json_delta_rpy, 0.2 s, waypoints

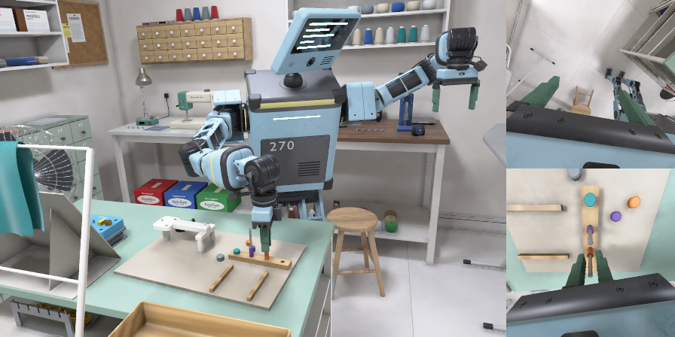R 609 -169 947, -1 0 -100, -97 25 1, 20. L 315 485 1226, 0 0 -100, 0 -100 0, 110. Base. Camera 1521 -241 1460, -95 5 -31, 7 100 -5

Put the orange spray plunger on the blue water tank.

{"right": {"position": {"x": -0.1, "y": -0.1, "z": 0.2}, "rotation": {"roll": 0.0, "pitch": 0.0, "yaw": 0.5}, "grip": 0.00}, "left": {"position": {"x": 0.1, "y": 0.1, "z": -0.3}}}
